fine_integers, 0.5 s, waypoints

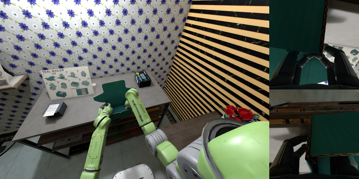R 577 -116 824, 28 1 -96, 0 100 1, 4, tips 19 -10 142, 18 10 141, -18 11 142, -18 -8 142. L 594 85 893, 84 -2 -54, -5 99 -12, 4, tips 18 14 145, 18 -7 143, -18 -4 146, -18 6 146. Base. Camera 102 -20 1522, 69 -20 -70, -28 -96 0
57660,-11595,82363,-28,28600,203,352,1854,-991,14156,1842,961,14134,-1842,1111,14250,-1842,-815,14194,59375,8496,89280,-1297,21352,-994,446,1778,1368,14537,1842,-678,14338,-1842,-443,14609,-1842,579,14599,0,0,0

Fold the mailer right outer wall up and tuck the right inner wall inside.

57583,-12432,79445,-3,28811,38,0,1854,-256,13929,1842,-730,13456,-1842,-1016,13270,-1842,736,13499,59174,8721,86987,-1267,21836,-849,0,1794,111,13981,1842,738,13622,-1842,1984,13277,-1842,-1669,13402,-1,3,3
